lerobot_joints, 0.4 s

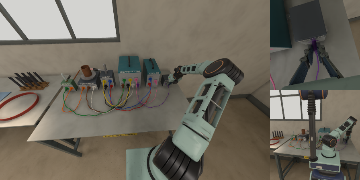R joints 48 60 34 77 -32 29 -11, 680 -273 838, 43 1 -90, 3 -100 0, 14. Torso joints 344. Base. Head -4 46. Camera -3 129 1481, 70 -5 -72, -7 -100 0
{"j1.pos": 47.6, "j2.pos": 60.5, "j3.pos": 34.4, "j4.pos": 76.5, "j5.pos": -32.0, "j6.pos": 29.4, "j7.pos": -10.7, "grip.pos": 10, "t1.pos": 344.0, "forward.pos": 0.0, "left.pos": 0.0, "turn_left.pos": 0.0, "pan.pos": -4.0, "tilt.pos": 46.0}

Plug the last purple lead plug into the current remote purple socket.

{"j1.pos": 47.8, "j2.pos": 60.1, "j3.pos": 34.5, "j4.pos": 77.0, "j5.pos": -31.8, "j6.pos": 29.1, "j7.pos": -11.0, "grip.pos": 19, "t1.pos": 344.1, "forward.pos": 0.8, "left.pos": 0.0, "turn_left.pos": 0.1, "pan.pos": -3.9, "tilt.pos": 45.9}
